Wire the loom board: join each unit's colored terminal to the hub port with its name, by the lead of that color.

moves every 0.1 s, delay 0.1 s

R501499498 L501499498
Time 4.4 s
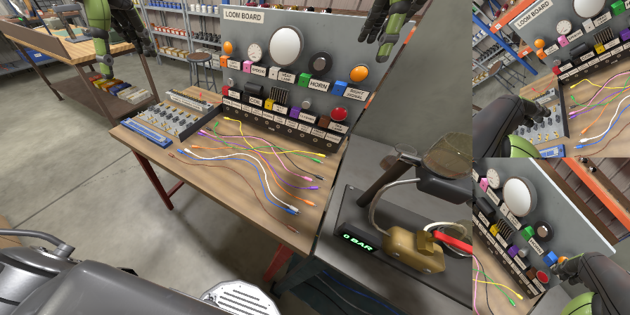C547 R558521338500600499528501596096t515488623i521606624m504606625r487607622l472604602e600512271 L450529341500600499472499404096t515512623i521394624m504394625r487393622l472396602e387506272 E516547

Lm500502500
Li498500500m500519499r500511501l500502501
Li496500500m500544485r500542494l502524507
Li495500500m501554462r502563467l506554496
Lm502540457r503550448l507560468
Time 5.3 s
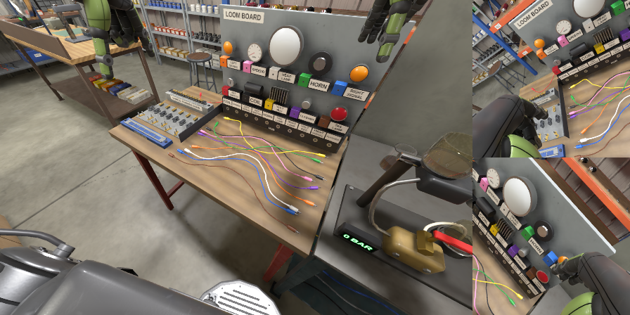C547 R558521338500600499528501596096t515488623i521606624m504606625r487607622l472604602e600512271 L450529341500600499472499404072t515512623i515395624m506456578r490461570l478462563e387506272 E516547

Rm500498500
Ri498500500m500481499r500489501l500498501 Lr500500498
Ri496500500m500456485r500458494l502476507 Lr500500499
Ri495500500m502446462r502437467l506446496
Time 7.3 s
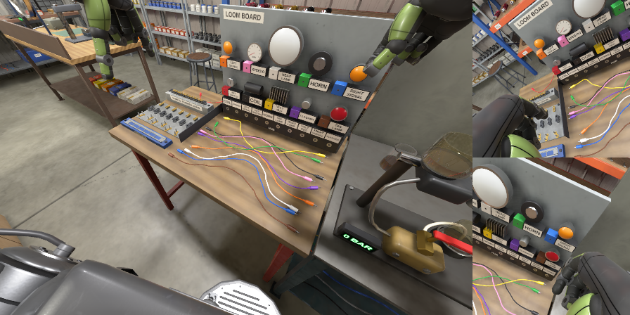C547 R556533332469595510560512580015t517525607i517568608m506543574r490540566l479539560e611521266 L450529341500600499472499404072t515512623i515394624m506456574r490460566l479461560e387506272 E516547

R500512491502514513500t500498500i500498500m500500501r500501500
R501512491502514513500t500501500m500500501
R500512490501514513500i500500501l501500500
R500512490501514513500t500503499i500496499
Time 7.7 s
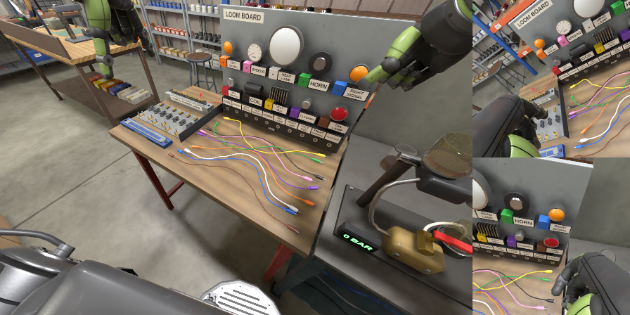C547 R555539328453586522573524564012t517527607i517566608m506543574r490541566l479539559e615526262 L450529341500600499472499404072t515512623i515394624m506456574r490460566l479461560e387506272 E516547

R500511491502514513500t501508497i502491496m500500497r500500497l500500498
R500512491502514513500t501501500i500501500m500501500r500499500l500500501
R499512491501514513500i499503501l500500501
R499512491501514513500
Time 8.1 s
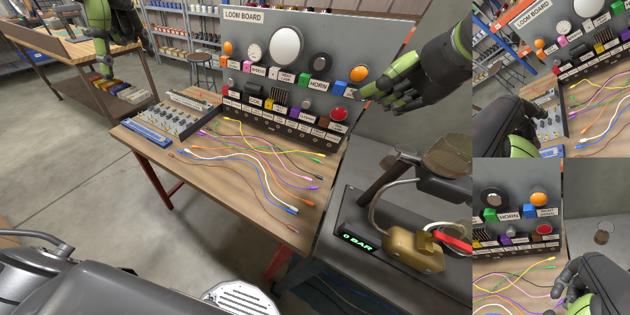C547 R555543326444576533579536550009t518530606i518564607m506544574r490540566l479539559e619530259 L450529341500600499472499404072t515512623i515394624m506456574r490460566l479461560e387506272 E516547

R499511491502514513500
R500511491502513513500
R500511491501513512500e507506490
R499510492501511510500
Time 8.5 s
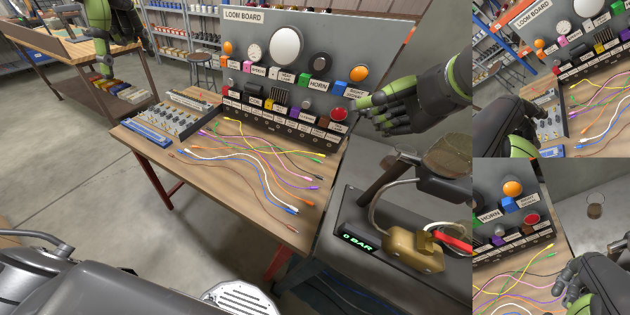C547 R554548323439564547580549535011t518528606i517565607m506544574r490540566l479539560e623534255 L450529341500600499472499404072t515512623i515394624m506456574r490460566l479461560e387506272 E516547

R499508493501509509500
R499509493501506506500 L500499499
R500511492
R500510493
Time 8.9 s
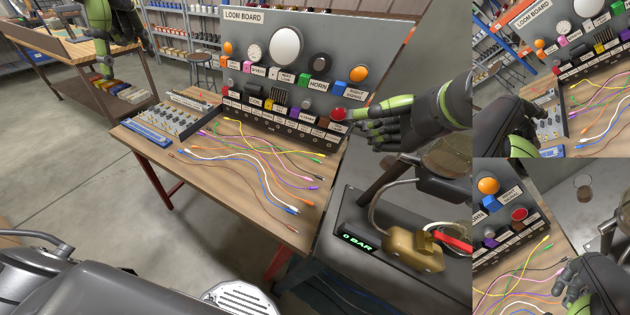C547 R554553321439558554578556528011t518528606i517565607m506544574r490540566l479539560e625537252 L450529341500600499472499404072t515512623i515394624m506456574r490460566l479461560e387506272 E516547

R500504496
hold
hold
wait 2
R500498498
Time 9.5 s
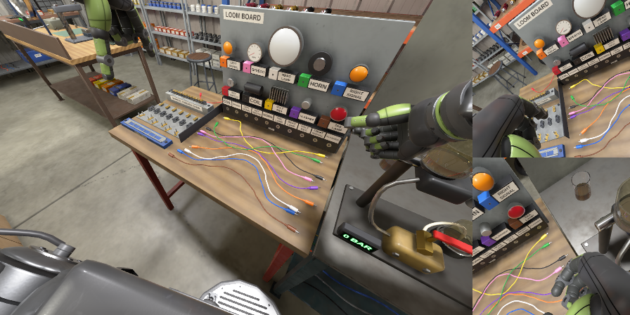C547 R554554320439558554578556528011t518528606i517565607m506544574r490540566l479539560e625538252 L450529341500600499472499404072t515512623i515394624m506456574r490460566l479461560e387506272 E516547

R501498497
hold
hold
R500499499
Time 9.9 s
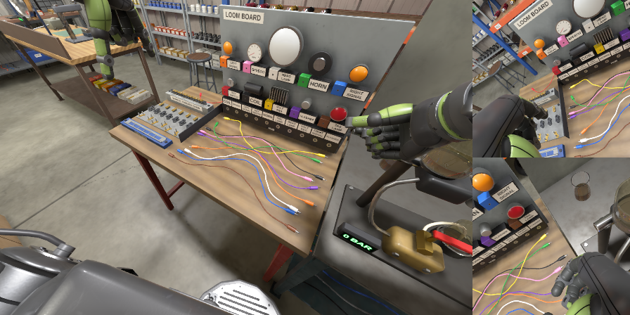C547 R554554320439558554578556528011t518528606i517565607m506544574r490540566l479539560e625538252 L450529341500600499472499404072t515512623i515394624m506456574r490460566l479461560e387506272 E516547

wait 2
L500498501502500500500
L499496504504499499500
L499494508506499498500
L499492511509498497500
L499490514511498496500
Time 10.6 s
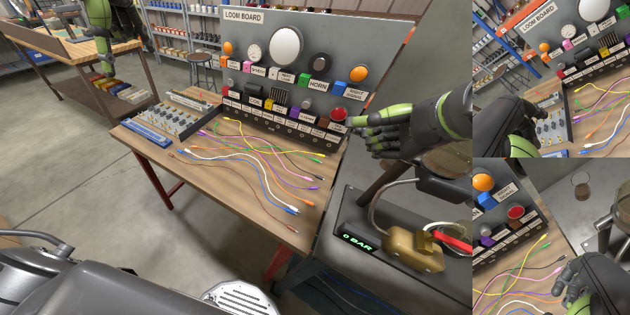C547 R554554320439558554578556528011t518528606i517565607m506544574r490540566l479539560e625537252 L449528345502600506473506404072t515512623i515394624m506456574r490460566l479461560e386507272 E516547

L498487517513498495500e496505496
L498484519516498495500e495505495
L499480519518499495500e494507496
L499477519521500494500e493509497
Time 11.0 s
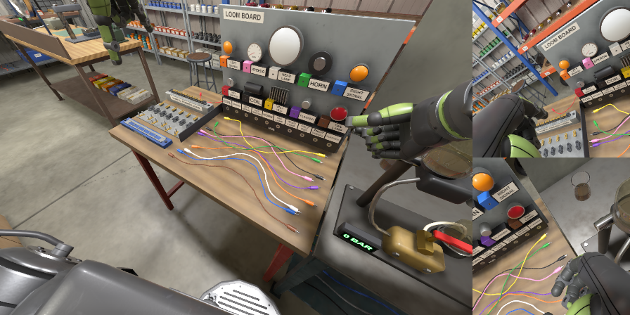C547 R554554320439558553578556528011t518528606i517565607m506544574r490540566l479539560e625537252 L449522353508596527477528407072t515512623i515394624m506456574r490460566l479461560e385509270 E516547

L499473518522502493500e492510496
L501470515524503494500e492510496
L503467512525505494500e492511497
L505465507526507494500e492513497
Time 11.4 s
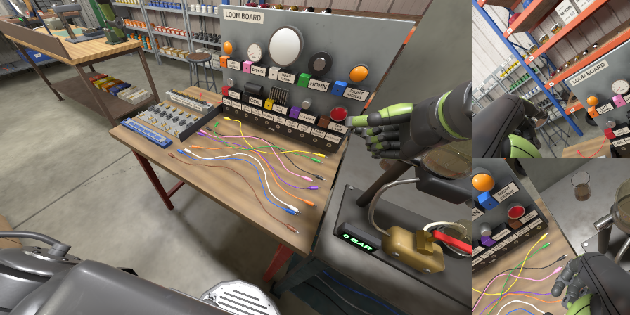C547 R554554320439558553578556528011t518528606i517565607m506544574r490540566l479539560e625537252 L449510363518581557479559422072t515512623i515394624m506456574r490460566l479461560e381513269 E516547

L504465501528509497500e491516497
L498468497530509504500e488521496
L493471494532509510500e487526499
L494475490534509514500e487530501
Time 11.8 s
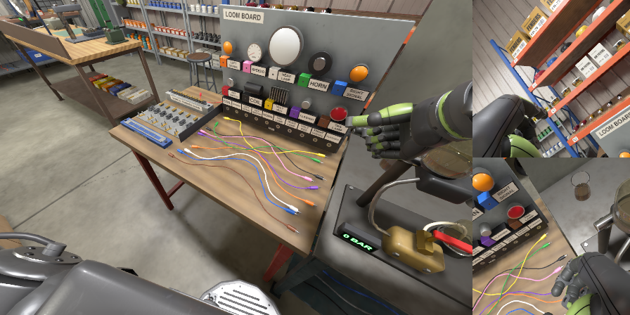C547 R554554320439558554578556528011t518528606i517565607m506544574r490540566l479539560e625537252 L450494364527551582469585457072t515512623i515394624m506456574r490460566l479461560e377522268 E516547

L499480485534509515500e489531503
L505486480535509517500e491531505
L512491476536509519500
L518498472535510521500
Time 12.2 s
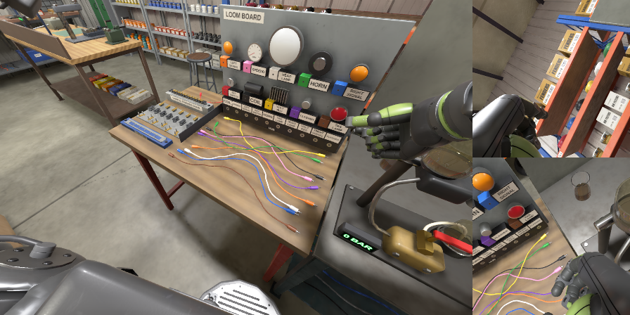C547 R554554320439558553578556528011t518528606i517565607m506544574r490540566l479539560e625537252 L451485358532511594446583508072t515512623i515394624m506456574r490460566l479461560e373535270 E516547

L523507470535511522500
L528514467537511524500e500530517
L531522467538510525500e502529521
L533529468538509526500e505527522
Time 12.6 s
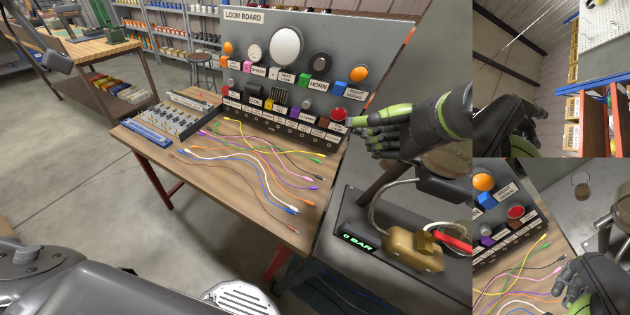C547 R554554320439558554578556528011t518528606i517565607m506544574r490540566l479539560e625537252 L462488345549476584428543555072t515512623i515394624m506456574r490460566l479461560e373547276 E516547

Re499499500 L534534469539510526500e508524524
L534540471539510527500e510521526
L535544473540511527500e511518527
L532548477538511527500
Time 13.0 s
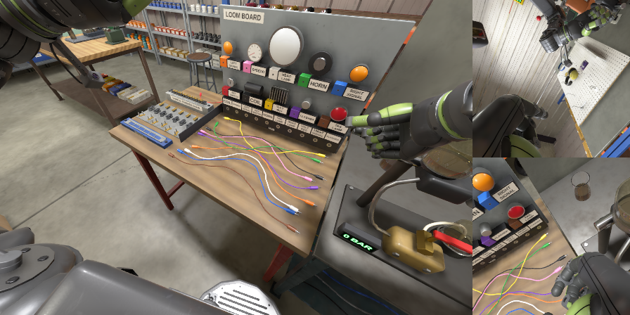C547 R554554320439558554578556528011t518528606i517565607m506544574r490540566l479539560e625537252 L478503331573458554434476571072t515512623i515394624m506456574r490460566l479461560e377557287 E516547

L530549480538511527500
L527550485538511527500
L523548490537511527500
L518546495536510528500e520497527
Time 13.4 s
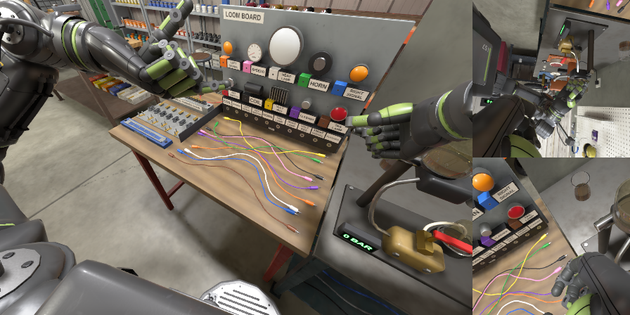C547 R554554320439558554578556528011t518528606i517565607m506544574r490540566l479539560e625537251 L492528321596474513471415544072t515512623i515394624m506456574r490460566l479461560e384561299 E516547

L514542500535509527500
L510537505533508526500
L507531509531507525500
L504525511529506524500
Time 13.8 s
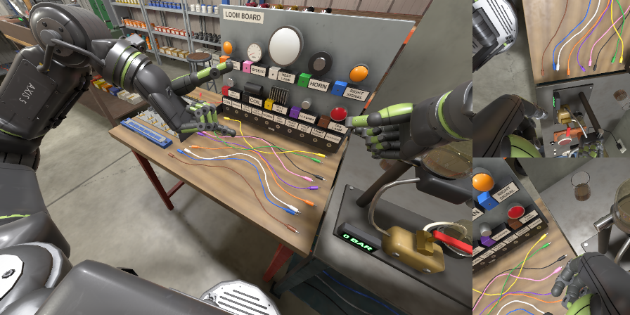C547 R554554320439558554578556528011t518528606i517565607m506544574r490540566l479539560e625537251 L497545322600506497506400503072t515512623i515394624m506456574r490460566l479461560e393558309 E516547

L502519513527505523500
L500513514525504521500
L498508514523503519500
L497505513520502518500
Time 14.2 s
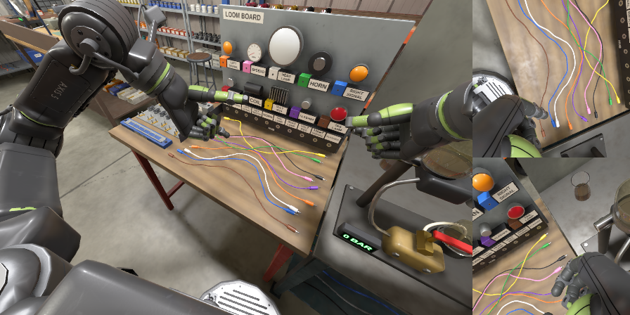C547 R554554319439558554578556528011t518528606i517565607m506544574r490540566l479539560e625537251 L497554328592540498536414463072t515512623i515394624m506456574r490460566l479461560e401554316 E516547

L498501512518501516500
L498499511516500514500
L497497509514500511500
L497496507512500509500
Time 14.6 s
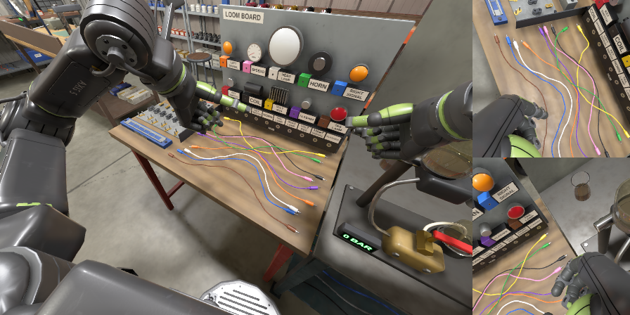C547 R554554319439558554578556528011t518528606i517565607m506544574r490540566l479539560e625537251 L495555334580559509552437442072t515512623i515394624m506456574r490460566l479461560e406549320 E516547

L498496505509499508500
L499496504507499506500
L499497502505500503500
L499499500502500501500
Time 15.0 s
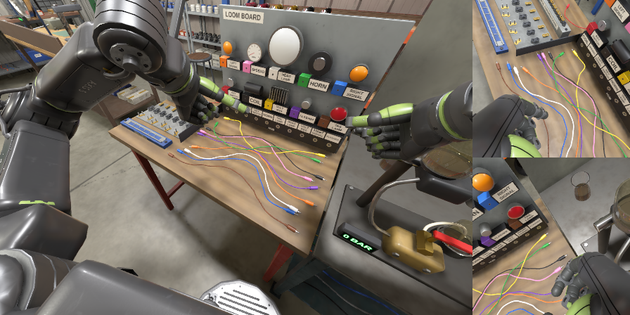C547 R554554319439558554578556528011t518528606i517565607m506544574r490540566l479539560e625537251 L494554337574565517558451435072t515512623i515394624m506456574r490460566l479461560e408546321 E516547

L499499499
hold
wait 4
L499499498
hold
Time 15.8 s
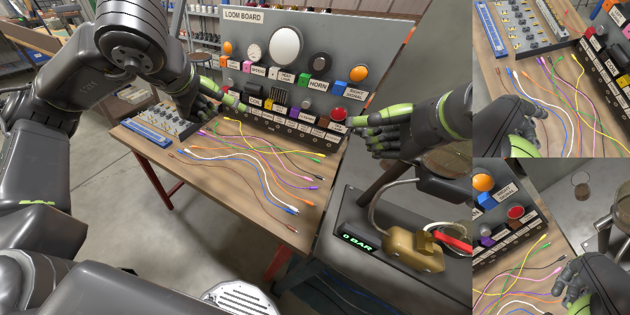C547 R554554319439558554578556528011t518528606i517565607m506544574r490540566l479539560e625537251 L494554337574565518559452435072t515512623i515394624m506456574r490460566l479461560e408546321 E516547

hold
hold
B501503498
B506511492
L499499499 B513522483
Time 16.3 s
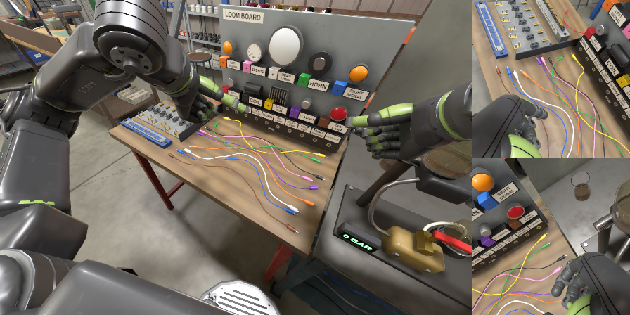C547 R554554320439558554578556528011t518528606i517565607m506544574r490540566l479539560e623537252 L494554337574565518559452435072t515512623i515394624m506456574r490460566l479461560e407546323 E516547

B519533475
B524542468
B529549463
B532553458
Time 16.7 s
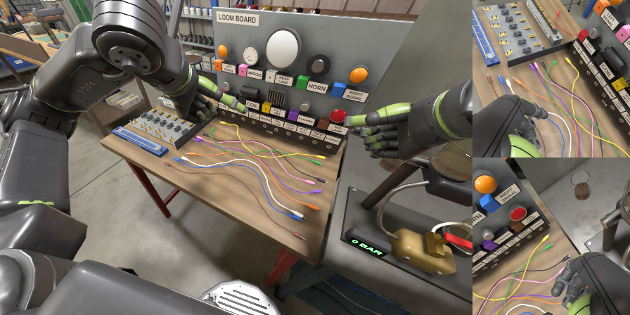C547 R553554320439558554578556529011t518528606i517565607m506544574r490540566l479539560e622537253 L493554338574565518559452435072t515512623i515394624m506456574r490460566l479461560e406547325 E516547

B533554457
B532553458
B530550461
B526544466
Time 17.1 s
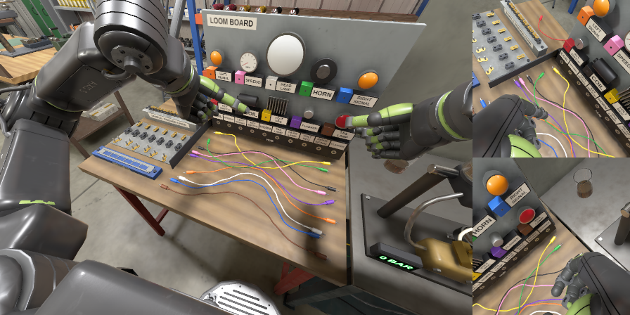C547 R554554320439558553578556528011t518528606i517565607m506544574r490540566l479539560e623537251 L494554337574565518559451435072t515512623i515394624m506456574r490460566l479461560e408546324 E516547

L501498497 B521535473
B515526480
B508515489
hold
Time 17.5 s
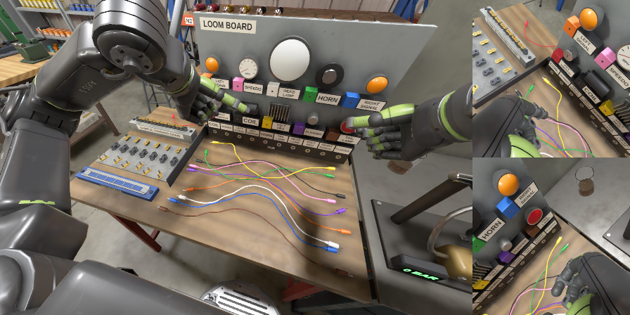C547 R555554319439558553578556528011t518528606i517565607m506544574r490540566l479539560e626537249 L495554337574565518558451435072t515512623i515394624m506456574r490460566l479461560e410546320 E516547

hold
hold
hold
hold
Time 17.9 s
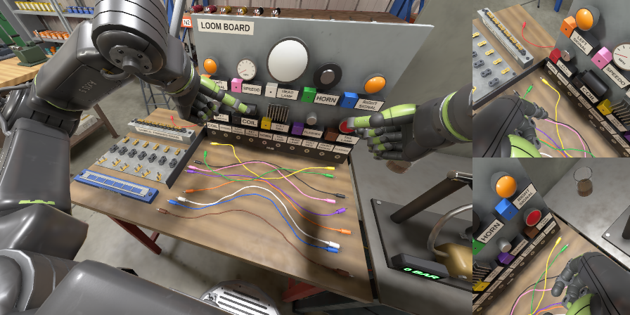C547 R554553319439558554578556529011t518528606i517565607m506544574r490540566l479539560e624537252 L494554337574565518559452435072t515512623i515394624m506456574r490460566l479461560e408546322 E516547

hold
hold
hold
hold
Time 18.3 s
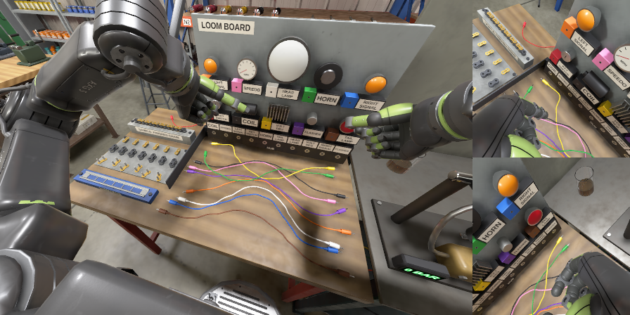C547 R554554319439558553578556528011t518528606i517565607m506544574r490540566l479539560e625537251 L494554337574565518559451435072t515512623i515394624m506456574r490460566l479461560e409546321 E516547

E493500
E473500
E449500
E436501
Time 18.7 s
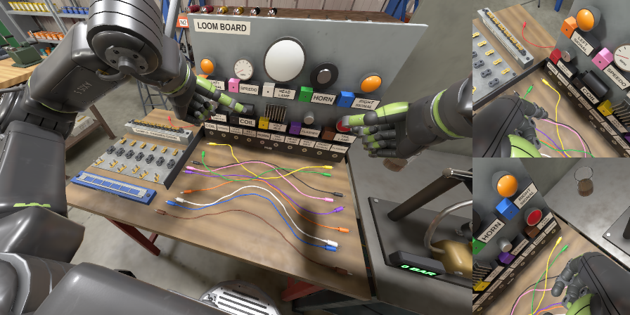C547 R549554322436558550576556533011t518528606i517565607m506544574r490540566l479539560e623537259 L488554337573565522562452439072t515512623i515394624m506456574r490460566l479461560e404546316 E513547

E444501
hold
hold
hold
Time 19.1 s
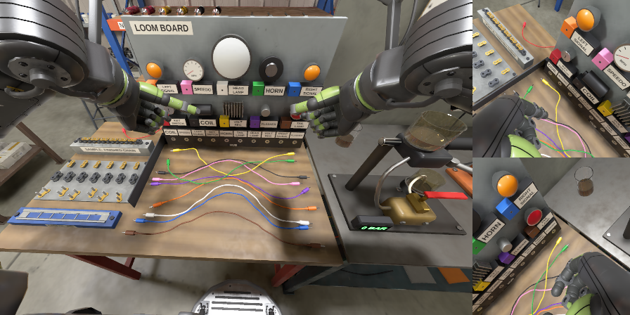C547 R528554331426558535567556548011t518528606i517565607m506544574r490540566l479539560e615537285 L466554332566565537574452453072t515512623i515394624m506456574r490460566l479461560e388546293 E501547

hold
hold
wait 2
L496505503t500489502i500511502e493500493
L491512508e489500487
